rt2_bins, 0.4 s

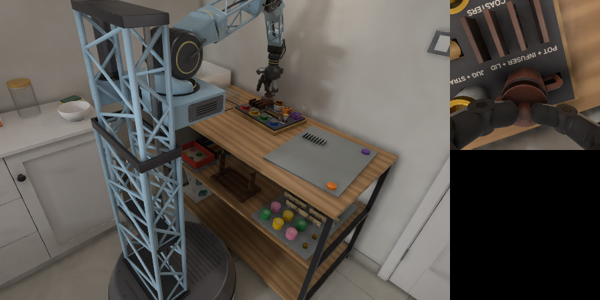R 871 227 876, -1 0 -100, 44 90 0, 11, tips 0 -19 157, 30 95 176, 0 15 159, -30 100 175. Base. Camera -413 -721 1499, 59 59 -55, 73 -68 5

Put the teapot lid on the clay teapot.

0 128 128 123 128 128 128 255 128 128 128 128 128 128 128 128 128 128 128 128 128 128 128
